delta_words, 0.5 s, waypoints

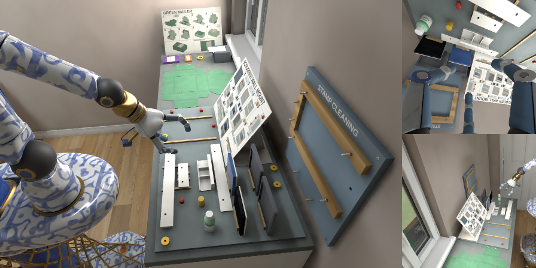R -108 542 571, 55 82 15, 3 -20 98, 80, tips 0 -36 147, 47 27 146, -47 27 146. Base. Camera 801, -3 67 74, 100 4 0

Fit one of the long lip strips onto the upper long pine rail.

R left 28 down 32 near 10 tipnear 18 ccw 29 tipleft 6t500499500i500500500m500500500 B500500500
